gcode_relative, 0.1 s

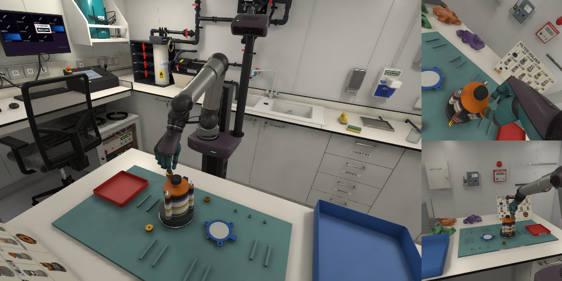R 590 109 209, 0 0 -100, 99 10 0, 5, tips 15 32 124, 16 61 126, 6 44 74, -10 40 66, -21 39 59. Base. Camera 1087 473 661, -81 -35 -47, -43 90 6

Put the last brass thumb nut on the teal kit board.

G91 G1 X-0.5 Y-0.2 Z0.2 A-0.1 B0.1 C-5.5 S6.5
M100 (index) -0.9 1.9 0.0
